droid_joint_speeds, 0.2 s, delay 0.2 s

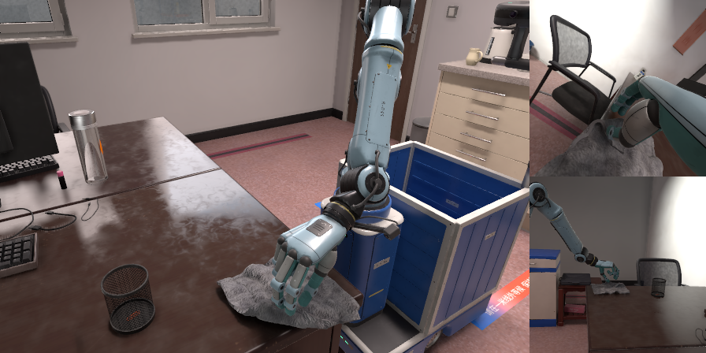R joints -42 8 18 114 -119 32 140, 810 381 53, 39 7 -92, 90 17 40, 31, tips 18 32 147, 28 79 149, 8 81 148, -11 48 78, -25 46 71. Camera 1109 771 558, -46 -77 -45, -86 51 0

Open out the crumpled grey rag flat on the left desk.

[0.27, 0.05, -0.12, -0.09, -0.17, -0.78, -0.40, 0.71, 0.000, 0.000, 0.000, 0.000, 0.000, 0.000, 0.000, 0.000, 0.000, 0.000, 0.000, 0.000, 0.000, 0.000, 0.000]
